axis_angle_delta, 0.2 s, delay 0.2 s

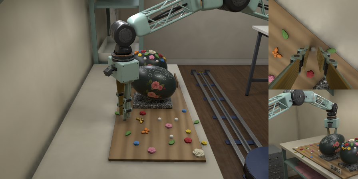R 1045 363 916, 0 0 -100, 54 -84 0, 26. Base. Camera 965 1257 1446, 4 -90 -43, -100 -4 -1

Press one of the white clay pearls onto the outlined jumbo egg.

position: 0.1 0.0 -1.7; gripper: 2.6
